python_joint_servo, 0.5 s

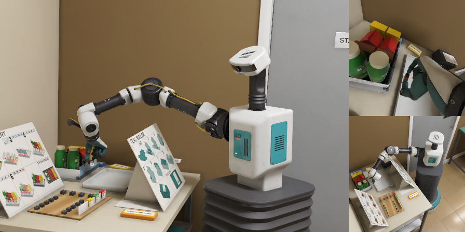R joints -34 118 64 -82 85 -40, 348 -656 948, 11 -14 -98, -89 -46 -3, 14, tips 17 26 107, 18 67 108, 6 44 63, -10 42 56, -22 42 51. Torso joints 286. Base. Camera 1402 1156 1470, -64 -76 -14, -77 64 5
arm.servo_j([-0.585, 2.059, 1.117, -1.436, 1.475, -0.696])
arm.gripper.move(0.014)
arm.move_thumb(0.017, 0.026, 0.107)
arm.move_index(0.018, 0.067, 0.108)
arm.move_middle(0.006, 0.044, 0.063)
arm.move_ring(-0.010, 0.042, 0.056)
arm.move_little(-0.022, 0.042, 0.051)
torso.move(0.286)
base.move(0.000, 0.000, 0.000)

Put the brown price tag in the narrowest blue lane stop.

arm.servo_j([-0.428, 1.921, 1.079, -1.695, 1.439, -0.971])
arm.gripper.move(0.000)
arm.move_thumb(0.017, 0.031, 0.105)
arm.move_index(0.018, 0.061, 0.106)
arm.move_middle(0.006, 0.045, 0.062)
arm.move_ring(-0.011, 0.042, 0.056)
